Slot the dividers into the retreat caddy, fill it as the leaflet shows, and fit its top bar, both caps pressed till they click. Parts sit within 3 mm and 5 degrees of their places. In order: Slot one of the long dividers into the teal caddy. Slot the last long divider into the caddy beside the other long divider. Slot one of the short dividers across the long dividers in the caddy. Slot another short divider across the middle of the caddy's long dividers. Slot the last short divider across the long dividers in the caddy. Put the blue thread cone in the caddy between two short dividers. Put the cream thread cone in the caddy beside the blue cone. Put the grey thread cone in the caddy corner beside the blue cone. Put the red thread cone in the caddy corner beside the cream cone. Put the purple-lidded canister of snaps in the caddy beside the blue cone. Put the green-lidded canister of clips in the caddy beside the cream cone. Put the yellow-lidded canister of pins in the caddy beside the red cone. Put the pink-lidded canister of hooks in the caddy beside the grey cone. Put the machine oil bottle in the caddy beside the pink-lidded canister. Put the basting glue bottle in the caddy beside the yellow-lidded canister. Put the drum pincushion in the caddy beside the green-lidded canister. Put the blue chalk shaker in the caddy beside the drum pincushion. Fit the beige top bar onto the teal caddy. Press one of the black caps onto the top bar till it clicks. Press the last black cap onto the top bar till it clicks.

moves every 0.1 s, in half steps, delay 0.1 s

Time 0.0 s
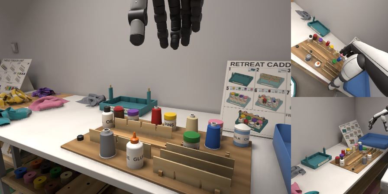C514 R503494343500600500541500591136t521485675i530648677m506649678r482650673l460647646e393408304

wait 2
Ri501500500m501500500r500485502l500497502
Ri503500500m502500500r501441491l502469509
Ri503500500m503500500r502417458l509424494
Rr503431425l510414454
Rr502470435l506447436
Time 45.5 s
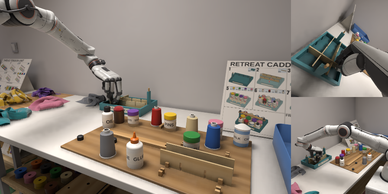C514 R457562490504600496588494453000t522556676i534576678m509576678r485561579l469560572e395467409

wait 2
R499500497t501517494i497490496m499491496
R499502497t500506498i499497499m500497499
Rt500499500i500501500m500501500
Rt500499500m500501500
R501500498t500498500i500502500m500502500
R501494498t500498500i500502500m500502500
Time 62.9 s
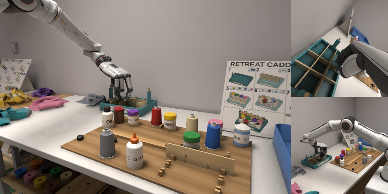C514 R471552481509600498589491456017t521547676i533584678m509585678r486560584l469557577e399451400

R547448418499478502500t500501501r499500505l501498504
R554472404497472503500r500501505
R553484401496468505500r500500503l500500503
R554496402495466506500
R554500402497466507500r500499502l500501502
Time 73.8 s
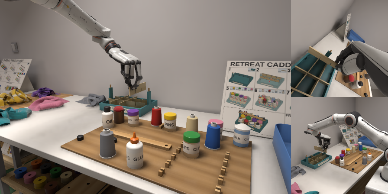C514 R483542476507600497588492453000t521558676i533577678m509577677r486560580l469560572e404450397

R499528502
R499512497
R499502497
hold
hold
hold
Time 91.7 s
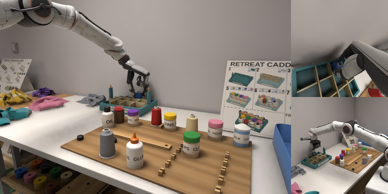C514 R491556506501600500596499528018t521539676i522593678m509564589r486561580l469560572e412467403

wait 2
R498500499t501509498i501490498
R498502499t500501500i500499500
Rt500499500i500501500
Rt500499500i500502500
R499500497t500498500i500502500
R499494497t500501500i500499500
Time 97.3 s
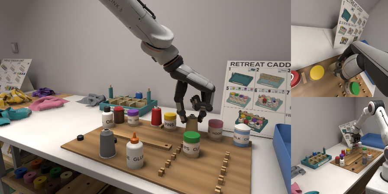C514 R540556403500600500599500510019t521537677i521593678m509562605r486557594l470555585e430435357

Rt502519496i503482495m500500495r500500496l501501496
Rm500500495r500500496l501501496
R496494498m500500496r500500496
R498480499m500500496r500501496l500501497
R497460501m500500496r500501496l500501497
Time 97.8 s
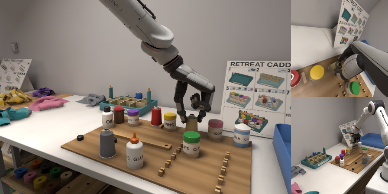C514 R539556403500600500599500510018t521538676i522592678m509562597r486557587l470557578e429434357

R493436510m500500496r499501496l500501497
R485418522m500500496r499501496l500501497
R473418545500498500500m500500496r499501497l500501497
R462430564
R453448577499496502500m500502498r500502498
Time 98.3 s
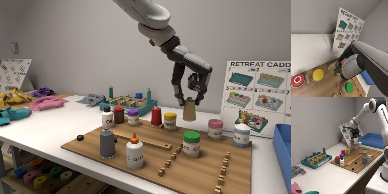C514 R536538411500600501599500511018t521538676i522592678m510562591r486558581l469559573e421428357

R450460585499494502500
R448472588
R446476592500496500500
R445482591500494500500
R446480592502494501500
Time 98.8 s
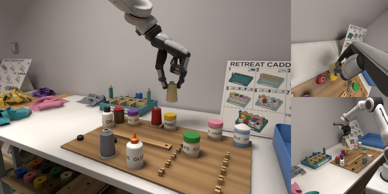C514 R524530432500600500599500514018t521538676i522592678m510564589r486560580l469559573e416427363

R448482588
R448482588502496501500
R447484590500494500500
R447482590500494500500
R447480590
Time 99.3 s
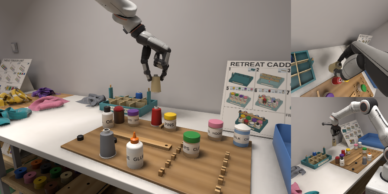C514 R508525459500600500598500519018t521538676i522592678m510564589r486560580l469559573e411431374

R447482590502496501500
R447482590502494501500
R448482588500494500500
R447482590502494501500
R446486592502496501500
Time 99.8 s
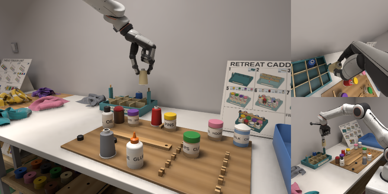C514 R494521484500600500597500523018t521538676i522592678m510564589r486560580l469559573e408440387

R448498588500496500500
R449512587500494500500
R454536580
R462556568503496499500
R473574549
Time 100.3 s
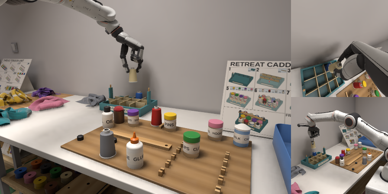C514 R481525508499600499596501526018t521538676i522592678m510564589r486560580l469559573e406459402

R486576526
R492564512504498502500
R499544502
R503518499
R502504496
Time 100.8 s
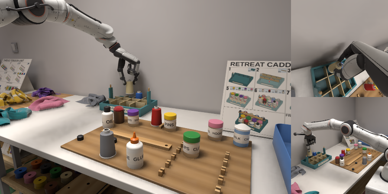C514 R478541514499600500596501528018t521538676i522592678m510564589r486560580l469559573e406466405

hold
hold
hold
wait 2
R502498496
hold
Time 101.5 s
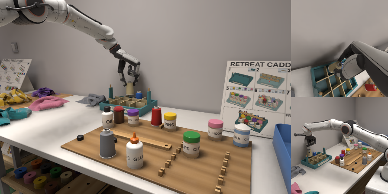C514 R478542514499600500596501528018t521538676i522592678m510564589r486560580l469559573e406466405

Rt503518495r499501499
hold
hold
R499508497
R502522496
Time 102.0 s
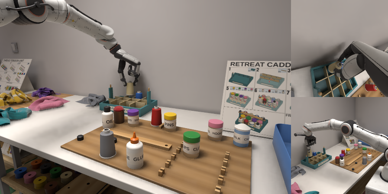C514 R478543513499600500596501528018t522538676i522592678m510564589r485561580l469559572e406466405

R502538496
R499544497499500502500
R499542497
R499532497
R499522497
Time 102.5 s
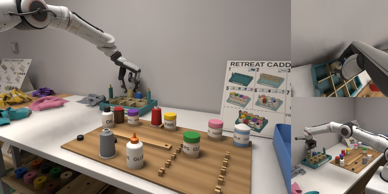C514 R478554513498600500596502528018t522538676i522592678m510564589r485561580l469559572e407470406

R499514497
R499506497
hold
hold
R499500497t501513497i502486496
Rt500505499i500495499
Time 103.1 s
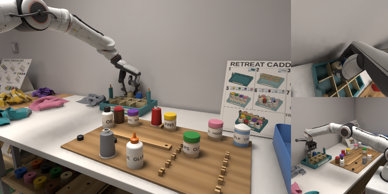C514 R478556513498600500596502528019t522538676i522592678m510564589r485561580l469559572e407471406

Rt500499500i500501500l500500501
Rt500499500i500501500l500500501
Rt500498500i500502500l501500500
R501494498t500501500i500499500l501500500
R501478498t500497500i500503500
R501462494t500494500i500507500m500497504r500498505l501498503
R497458472500498500500m499499508l500499505
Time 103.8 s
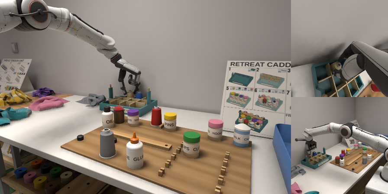C514 R478552513498600500596502528026t522533676i522597678m510563590r485560581l469559573e407469406

R496464447t499498500i500505500m499499508r501496506l501496506
R496468432500494500500t499500500m500500509r500499507l501498507
R496478423500488500500m500500503r500499506
R497488412499486502500m500500503r500501505l501501504
R494492403497482501500m500500503r500500503l501500502
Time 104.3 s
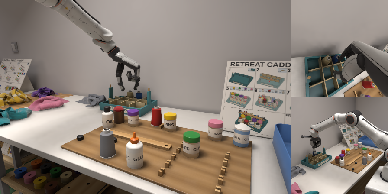C514 R477546497499600500594501535030t521531677i522602678m509562600r486557590l469555582e405448395

R493492396498478499500m500499505r500500503l501500502
R493494391500476500500m500500503l500500501
R494496389499476502500m500500502
R493496391498476504500
R494496394499476502500
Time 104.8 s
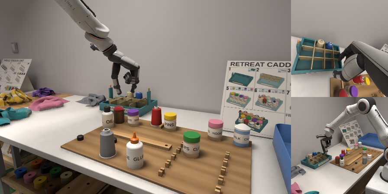C514 R475544466500600500583500556030t521531677i522602678m509561605r486557594l470556585e402424371

R495496405497478501500
R496498423497482501500
R496500432498484504500
R495498438498486504500
R497496444499488502500
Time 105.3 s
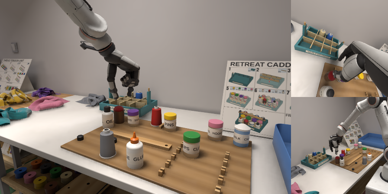C514 R474544446500600500573500569030t521531677i522602678m509561605r486557594l470556585e399418359

R497498450499488502500
R497498450499488502500
R497496450499488502500
R498498448499488502500
R498498448500488500500
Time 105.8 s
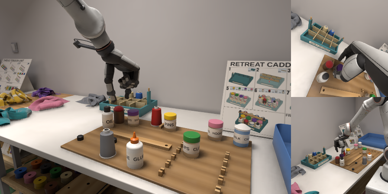C514 R473543431500600500564500577030t521531677i522602678m509561605r486557594l470556585e397414349

R496498447500488500500
R496498443500486500500
R496498428499484502500
R496498414499480502500
R494496403500476500500
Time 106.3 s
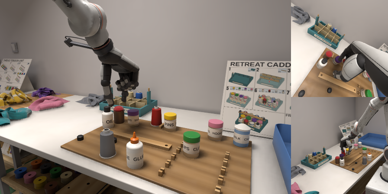C514 R473543416500600500554500584030t521531677i522602678m509561605r486557594l470556585e394412343

R494498394500474500500
R492500388497474501500
R491502390497476503500
R493504396497482503500
R494508403497488503500
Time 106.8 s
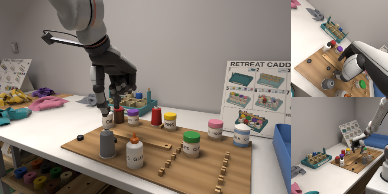C514 R471542388501600502534498594030t521531677i522602678m509561605r486557594l470556585e390410334

R495514425497492503500
R496518452
R498516477
hold
hold
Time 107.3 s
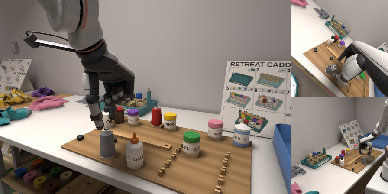C514 R470545374500600501529499596030t521531677i522602678m509561605r486557594l470556585e391410331

hold
hold
hold
R497500501
hold
hold
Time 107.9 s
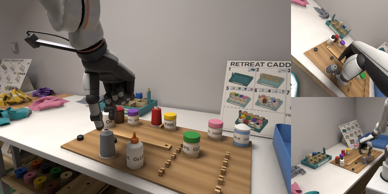C514 R470545374500600500529500596030t521531677i522602678m509561605r486557594l470556585e391410331

hold
R500510500
R500524500
R500538500
R498542499
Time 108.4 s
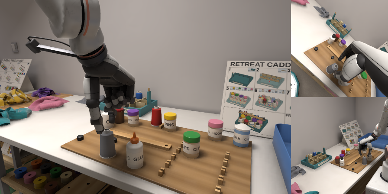C514 R470550374500600500529500596030t521531677i522602678m509561605r486557594l470556585e395411331

R498538499
R500526500t500503500i500497500
R500514500t500505500i500495500
Ri500495500
R498500499t500504500i500495500
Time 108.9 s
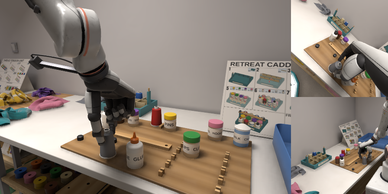C514 R470557374500600500529500596025t521534676i522599678m509561605r486557594l470556585e401412332

Rt500504500i500495500
Ri500495500
Rt500499500i500494500
Rt500503499i500495499
Rt501511498i501489497m500500496r500500496l501500497
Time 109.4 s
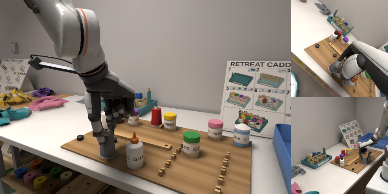C514 R470556374500600500529500596020t521536677i522594679m509561605r486557594l470556585e401412332

Rt502519495i502484495m500499495l501501496
Rt502520495i502484495m500500495r500500496
R500496500t501521495i502483495m500500495r500500496l501501496
R500480500t501519496i502482495m500500495r500500496
R500462504m500500496r500501496l501501497
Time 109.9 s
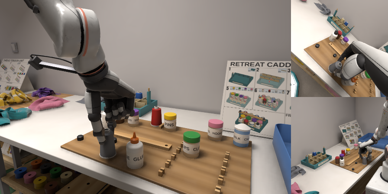C514 R470556374500600500529500596017t521539676i522592678m509562598r486557588l470557579e401412332

R507450532500502500500t502519495m500500496r500501496l500501497
R516448565500506500500m500500496r500501496l500501497
R522452590500512500500m500500496r500501496l500501497
R524462599500516500500m500501497l500501497
R526470600500520500500m500502498r499501497
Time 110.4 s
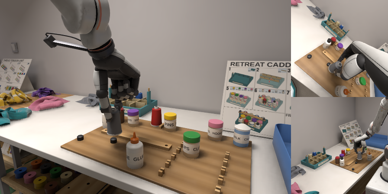C514 R475543391500600499537501593017t521539676i521593678m510562591r486559581l469559574e394411335

R527472603503524499500
R527472603503524497500m500502498r499502499
R526472605502524496500
R523474597501522498500
R523476588503520497500
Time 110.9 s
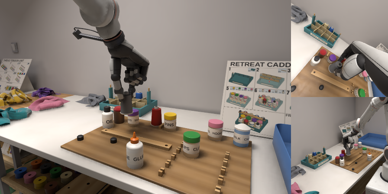C514 R482536419499600499556502583018t521539676i521593678m510564589r485560580l469559573e397413344

R521478583503518497500
R520478580502518496500
R521478578502518496500
R521478583503520499500
R523478583501520498500
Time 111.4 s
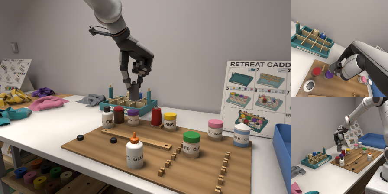C514 R488531441499600500570501571018t521539676i521593678m510564589r485560580l469559573e402417354

R524476591501520498500
R526476596501522498500
R528476601502524496500
R529474604502524496500
R526474600501522498500
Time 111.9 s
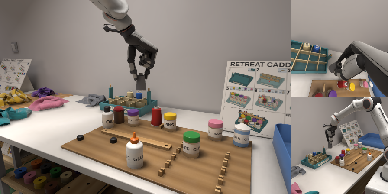C514 R495525466499600500582501557018t521539676i521593678m510564589r485560580l469559573e407424367

R525476593501522498500
R524478586500520496500
R521480574500512496500
R518482566501508498500
R517486559501506498500
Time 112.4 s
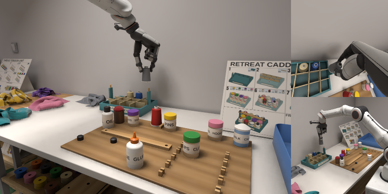C514 R502519489499600499591501542018t521539676i521593678m510564589r485560580l469559573e414442385

R513488548
R509490533
R505494513503500499500
hold
hold
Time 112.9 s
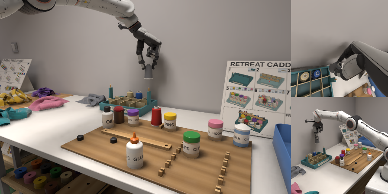C514 R504517499500600500591500540018t521539676i521593678m510564589r485560580l469559573e418459395

hold
hold
hold
R500496496
hold
hold
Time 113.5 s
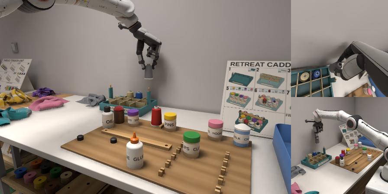C514 R504517499500600500591500540018t521539676i521593678m510564589r485560580l469559573e418459395

hold
R499512497
R499526497
R499546497
R498554499
R498564499
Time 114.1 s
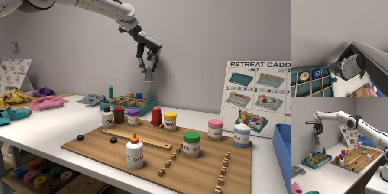C514 R505523499500600500591500541018t521539676i521593678m510564589r485560580l469559573e418458395

R498564499
R499566497
R499564497502500501500
R499566497
R499562497
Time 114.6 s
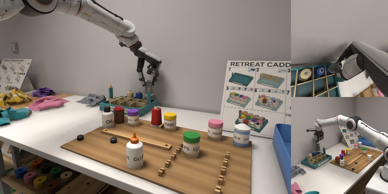C514 R504543499499600500591501540018t521539676i521593678m510564589r485560580l469559573e419462396

R498552499
R498540499
R498528499
R499518497500500500500
hold
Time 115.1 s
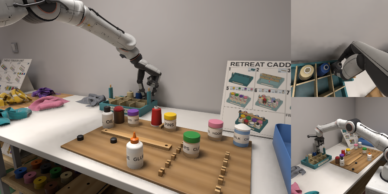C514 R504556499499600500591501540018t521539676i521593678m510564589r485560580l469559573e420466398

R499500497
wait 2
Rt501510498i502491498
R499502497t500499500i500499500
Ri500501500
Rt500499500i500502500
Rt500499500i500502500
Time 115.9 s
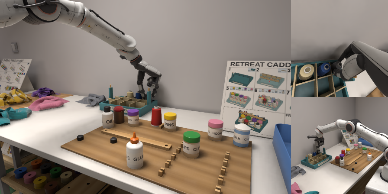C514 R504557499499600500592501540022t521537677i521595678m510564589r485560580l469559573e420466398

R498494499t500501500i500499500
R498478499t500495500i500505500m500499503r500499502l500499502
R499460497t500494500i500506500m500499508r500498506l500498505
R501438489502498501500m499499508r500499505l500498504
R502422477502496501500m499500509r500498509l502497505
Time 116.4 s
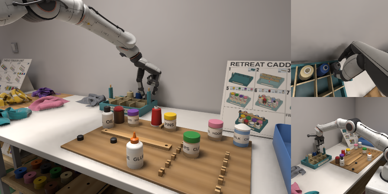C514 R504549498499600501591501541030t521531677i521601678m509563596r486558585l469557577e419462396

R504428449504492502500m500500503r500499507l502498505
R506446421507486503500t501500500m500500503r500499507
R508474402508484506500m500500503r500500503l500500503
R510496399506486505500r500500502l500500502
R510512397506486505500m500500503l500500502
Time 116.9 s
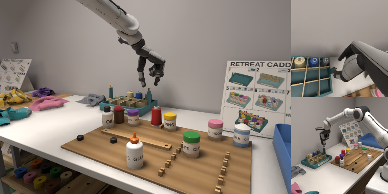C514 R506538478497600506586500551031t521531677i521602678m509563602r486557593l470555583e418440380

R509514396508486506500m500500503
R510512397507486508500
R510512403506486507500m500499502
R509514409506486507500
R508514407506486507500
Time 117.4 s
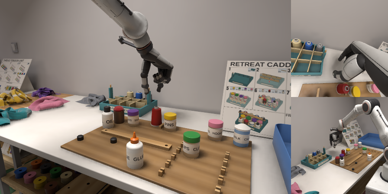C514 R508541455492599511579499561030t522531677i521602678m509562605r486557594l470555584e419431367

R509512409506488507500
R508512411504490506500
R506512426503492503500
R504508444
R502504468501498503500
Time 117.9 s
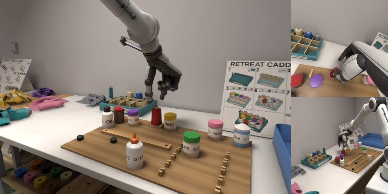C514 R510545432487598515573499568030t521531677i521602678m509562605r486557594l470555584e421427355

R500500487
hold
hold
hold
hold
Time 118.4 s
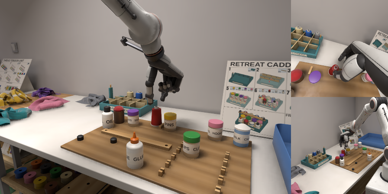C514 R511545430486598515573500569030t522531677i521602678m509562605r486557594l470555584e422427354

hold
R496498500
hold
hold
hold
R499508497
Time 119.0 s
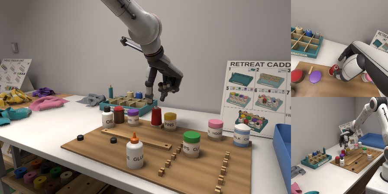C514 R510545430486598515573500569030t522531677i521602678m509562605r486557594l470555584e422427354

R499522497
R498536499
R498540499
R498536499
R498524499t500503500i500496500
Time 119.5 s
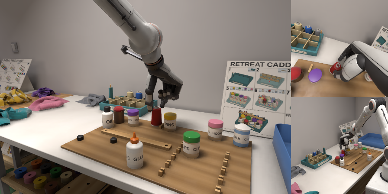C514 R510554430486598515573500569030t522531677i521602678m509562605r486557594l470555584e425430356

R496512498t500505500i500494500
R498504499t500505500i500494500
Rt500504500i500493500
Rt500504500i500493500
Rt500504500i500493500
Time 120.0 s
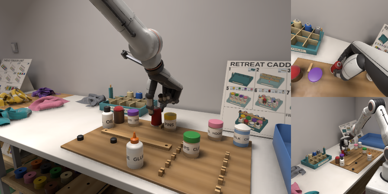C514 R511557430486598515573500569020t522536677i522594679m509562605r486557594l470555584e426431357

Rt500503499i500495498
Rt500509498i501489497m500500497r500500497l501501498
Rt501517496i502483495m500499495r500500496l501501496
Rt501520495i502482495m500500495r500500496
Rt502521495i503481495m500500495r500500496l501501496
